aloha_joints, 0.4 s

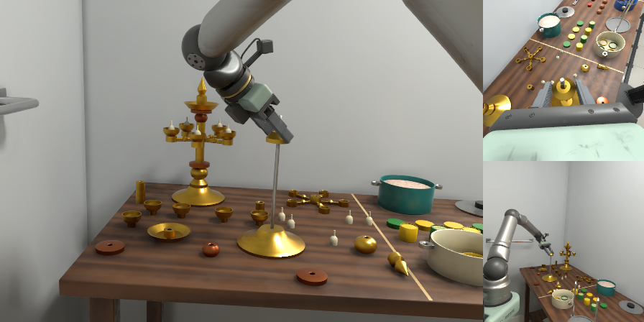R joints -24 38 -26 85 -31 76 -63, 581 -85 234, -17 -71 -68, -97 23 0, 48. Torso joints 480. Base. Camera -4 566 376, 71 -67 -23, -68 -73 5
[-0.423, 0.666, -0.448, 1.477, -0.534, 1.329, -1.106, 0.43, 0.480, 0.000, 0.000, 0.000]

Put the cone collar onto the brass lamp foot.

[-0.409, 0.788, -0.422, 1.540, -0.526, 1.183, -0.994, 0.34, 0.480, 0.000, 0.000, 0.000]
